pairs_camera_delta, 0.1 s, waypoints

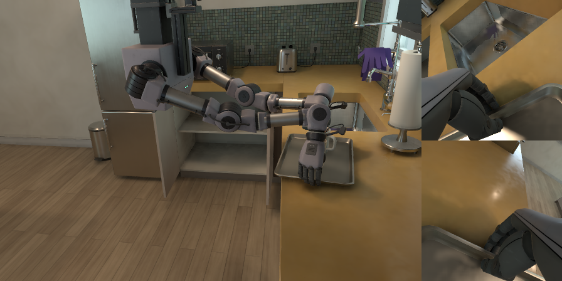R 368 134 1115, 20 82 54, -45 57 -69, 12, tips 15 33 125, 22 60 126, 5 60 126, -12 61 122, -31 61 109. L 504 -17 1435, 5 98 21, -26 21 -94, 13, tips 15 -32 125, 22 -61 125, 5 -60 125, -12 -62 122, -31 -62 109. Base. Camera 1528, -6 -91 -41

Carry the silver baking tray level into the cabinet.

R: position x=+0 y=+0 z=+0 rotation rx=-0.6 ry=-0.4 rz=-0.2 grip=-12 thumb thumb_x=+0 thumb_y=+5 thumb_z=+0 index index_x=-1 index_y=-6 index_z=+0 middle middle_x=+0 middle_y=-6 middle_z=+0 ring ring_x=+0 ring_y=-1 ring_z=+0 little little_x=+1 little_y=-5 little_z=+0 | L: position x=+0 y=+0 z=-1 rotation rx=-0.1 ry=-0.7 rz=-0.5 grip=-8 thumb thumb_x=+0 thumb_y=-5 thumb_z=+0 index index_x=+0 index_y=+5 index_z=+0 middle middle_x=+0 middle_y=+5 middle_z=+0 ring ring_x=+0 ring_y=+0 ring_z=+0 little little_x=+0 little_y=+1 little_z=+0 | base forward=+0 left=+0 turn_left=+0.0
